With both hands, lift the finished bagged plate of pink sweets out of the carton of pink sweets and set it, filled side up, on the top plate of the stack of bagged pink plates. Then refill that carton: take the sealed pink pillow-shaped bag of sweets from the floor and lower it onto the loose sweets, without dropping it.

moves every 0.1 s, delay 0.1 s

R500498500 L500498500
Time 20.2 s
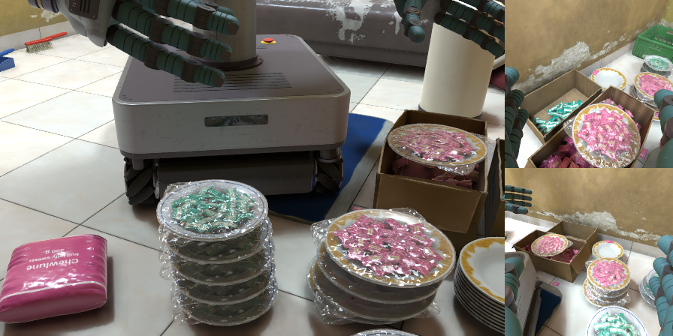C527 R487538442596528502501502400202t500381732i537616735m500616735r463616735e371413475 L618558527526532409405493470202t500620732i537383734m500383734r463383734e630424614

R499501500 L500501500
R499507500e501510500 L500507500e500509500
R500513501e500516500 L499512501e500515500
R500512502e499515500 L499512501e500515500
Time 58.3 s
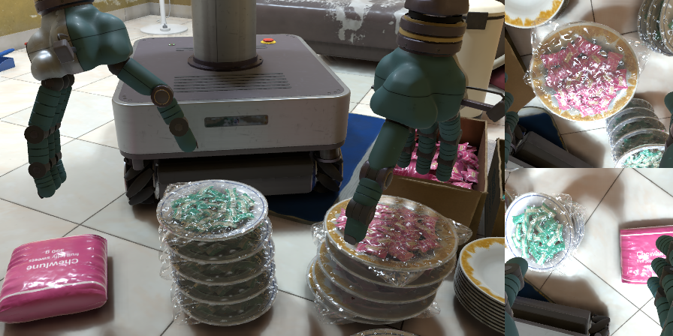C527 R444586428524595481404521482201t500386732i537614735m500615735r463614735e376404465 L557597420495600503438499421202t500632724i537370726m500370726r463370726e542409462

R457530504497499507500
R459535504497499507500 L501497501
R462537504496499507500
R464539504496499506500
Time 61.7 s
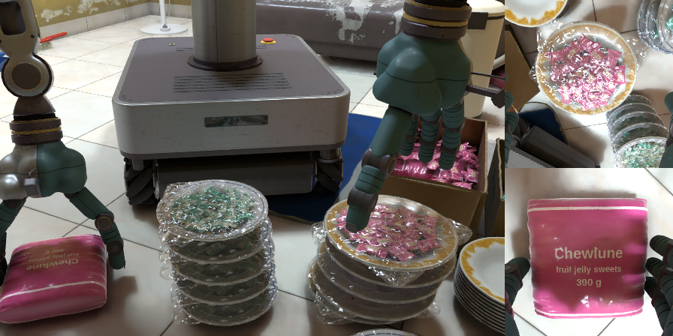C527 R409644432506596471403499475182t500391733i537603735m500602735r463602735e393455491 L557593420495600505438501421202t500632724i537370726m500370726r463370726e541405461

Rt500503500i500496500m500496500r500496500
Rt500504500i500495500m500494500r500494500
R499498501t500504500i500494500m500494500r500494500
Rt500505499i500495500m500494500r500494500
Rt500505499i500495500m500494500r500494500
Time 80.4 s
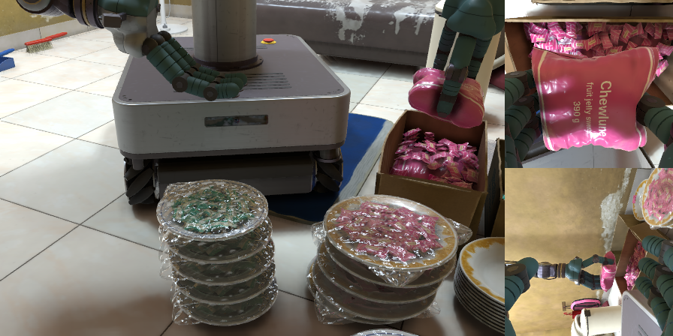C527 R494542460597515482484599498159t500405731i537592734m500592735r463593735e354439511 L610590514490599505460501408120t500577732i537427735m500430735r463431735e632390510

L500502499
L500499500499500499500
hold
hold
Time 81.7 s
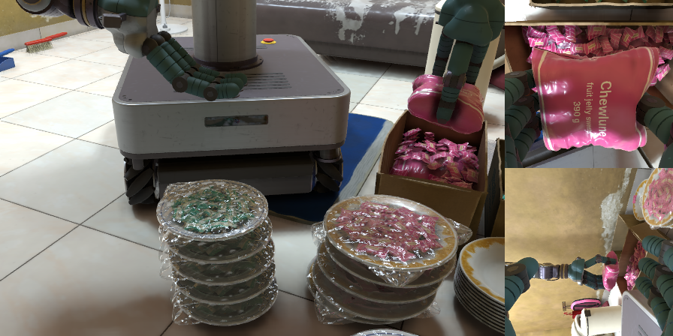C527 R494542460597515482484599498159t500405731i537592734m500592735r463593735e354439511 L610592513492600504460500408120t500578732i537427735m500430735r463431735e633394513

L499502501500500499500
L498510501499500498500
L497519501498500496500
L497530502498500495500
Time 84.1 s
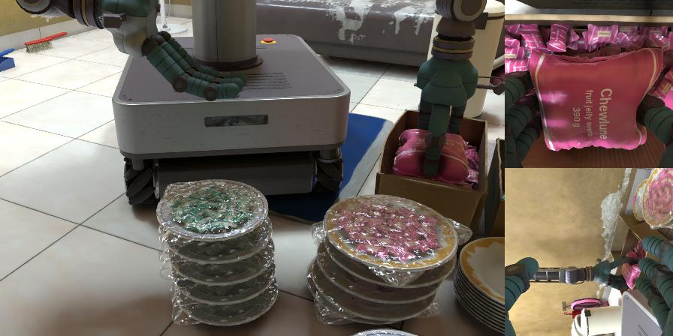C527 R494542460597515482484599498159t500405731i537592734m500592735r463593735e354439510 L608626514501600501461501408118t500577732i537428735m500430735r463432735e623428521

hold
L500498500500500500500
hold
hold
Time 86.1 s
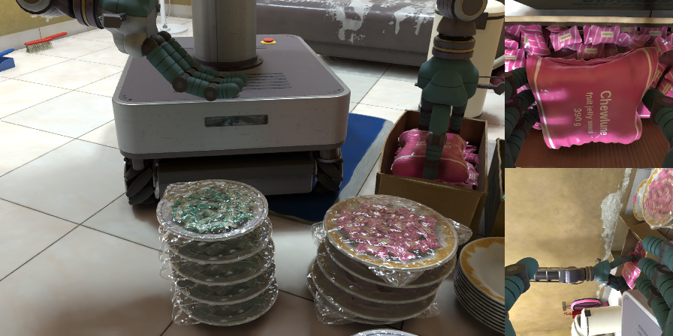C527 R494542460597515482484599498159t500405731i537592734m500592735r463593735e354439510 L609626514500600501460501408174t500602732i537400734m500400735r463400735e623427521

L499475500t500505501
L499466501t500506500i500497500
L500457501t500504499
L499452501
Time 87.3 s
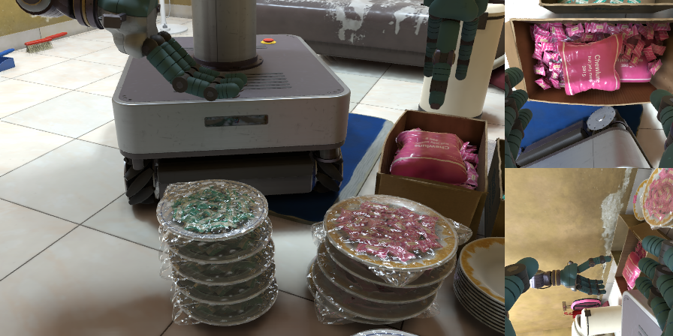C527 R494542460597515482485599498159t500405731i537592734m500592735r463593735e354439510 L605581515500600500460500409196t500613732i537389735m500389735r463390735e640388525

L498496502
hold
hold
hold
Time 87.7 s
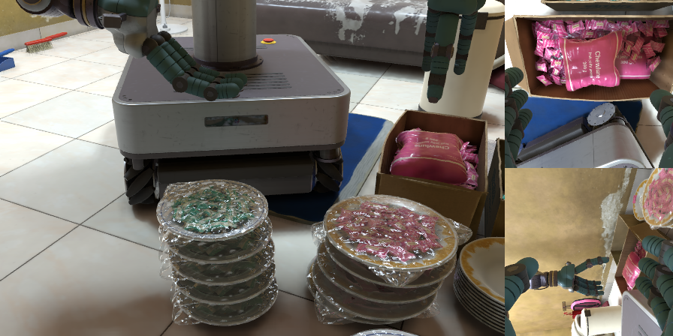C527 R494542460597515482484599498159t500405731i537592734m500592735r463593735e354439510 L604578516500600500460500408196t500613732i537389735m500389735r463390735e641386524

hold
hold
L501499501
hold
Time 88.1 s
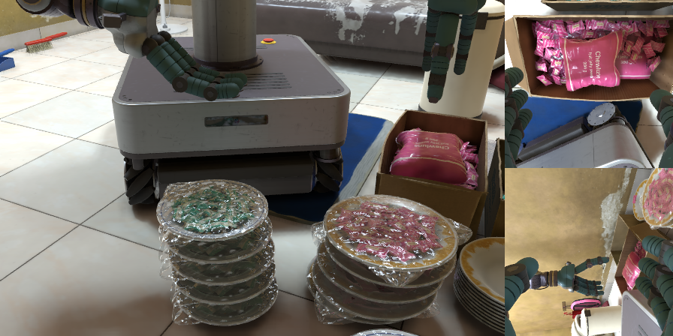C527 R494542460597515482484599498159t500405731i537592734m500592735r463593735e354439510 L605578516500600501460500408196t500613732i537389735m500389735r463390735e640385524

hold
hold
hold
hold
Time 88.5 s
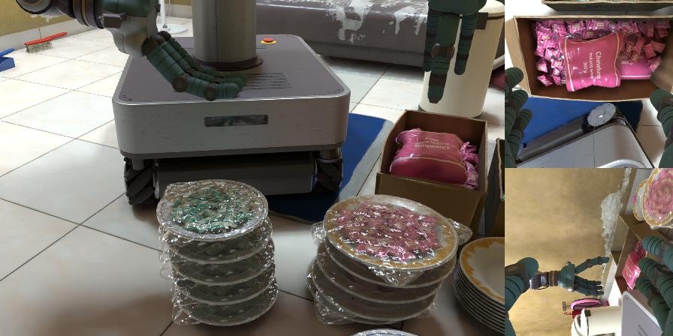C527 R494542460597515482484599498159t500405731i537592734m500592735r463593735e354439510 L605579516500600501460500408196t500613732i537389735m500389735r463390735e641386524

hold
hold
hold
hold
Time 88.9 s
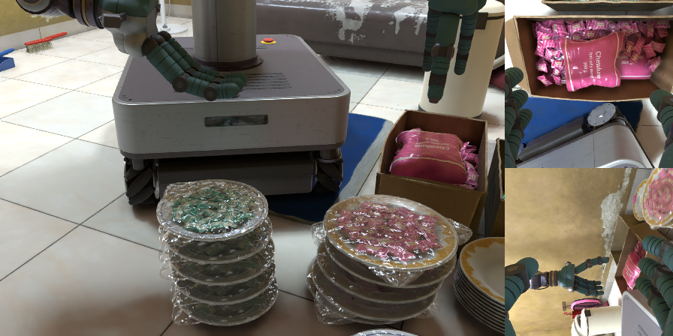C527 R494542460597515482484599498159t500405731i537592734m500592735r463593735e354439510 L605579516500600501460500408196t500613732i537389735m500389735r463390735e641386524

hold
hold
hold
hold
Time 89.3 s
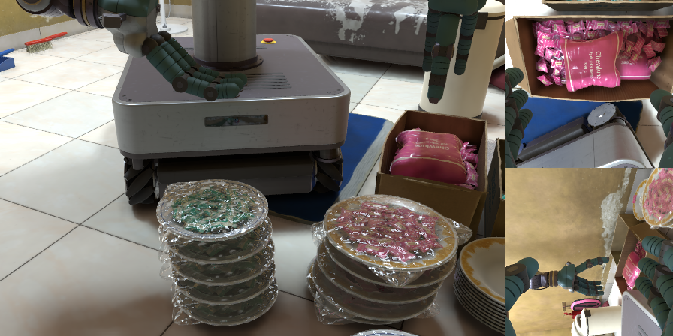C527 R494542460597515482484599498159t500405731i537592734m500592735r463593735e354439510 L605579516500600501460500408196t500613732i537389735m500389735r463390735e641386524

hold
hold
hold
hold
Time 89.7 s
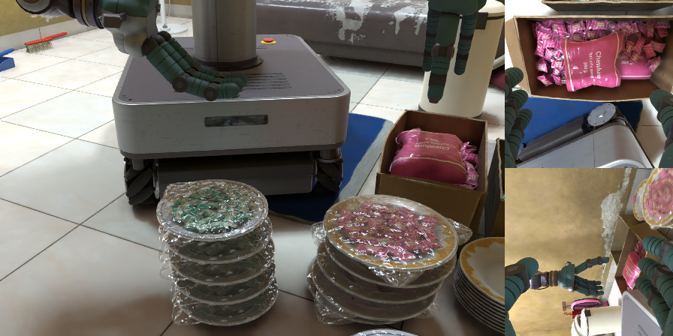C527 R494542460597515482484599498159t500405731i537592734m500592735r463593735e354439510 L605579516500600501460500408196t500613732i537389735m500389735r463390735e641386524

hold
hold
hold
hold
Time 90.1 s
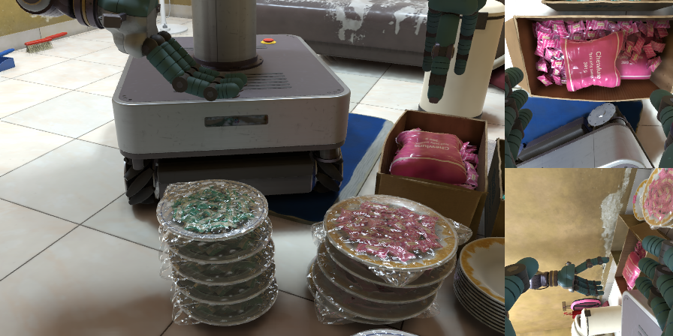C527 R494542460597515482484599498159t500405731i537592734m500592735r463593735e354439510 L605579516500600501460500408196t500613732i537389735m500389735r463390735e641386524

hold
hold
hold
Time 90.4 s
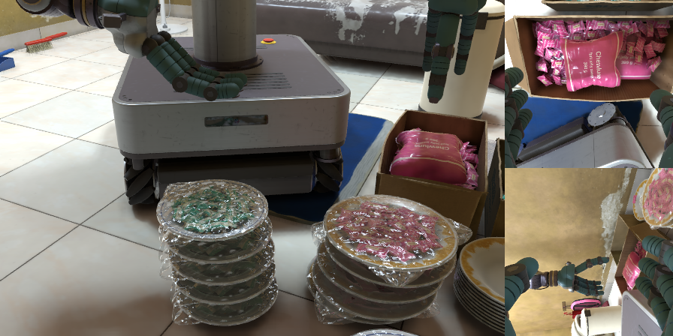C527 R494542460597515482484599498159t500405731i537592734m500592735r463593735e354439510 L605579516500600501460500408196t500613732i537389735m500389735r463390735e641386524

hold
hold
hold
hold
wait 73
done
